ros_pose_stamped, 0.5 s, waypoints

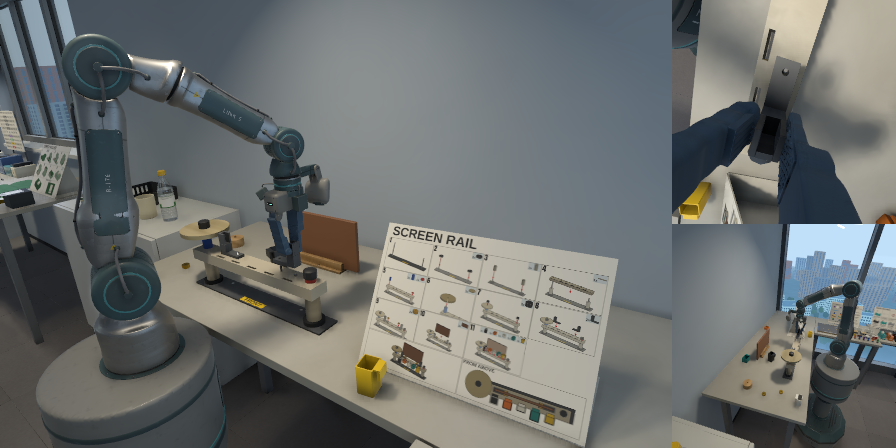R 400 -53 188, 0 0 -100, 97 24 0, 23. Base. Camera -81 -910 588, 55 77 -34, 80 -60 -7
pose: {position: {x: 0.3999, y: -0.0534, z: 0.1881}, orientation: {x: 0.618, y: 0.786, z: -0.002, w: 0.000}}
gripper: {position: 0.0230}
base: {forward: 0.0000, left: 0.0000, turn_left: 0.000}

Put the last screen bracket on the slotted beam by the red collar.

pose: {position: {x: 0.4010, y: -0.0534, z: 0.1821}, orientation: {x: 0.618, y: 0.786, z: -0.002, w: 0.000}}
gripper: {position: 0.0141}
base: {forward: 0.0000, left: -0.0001, turn_left: 0.000}
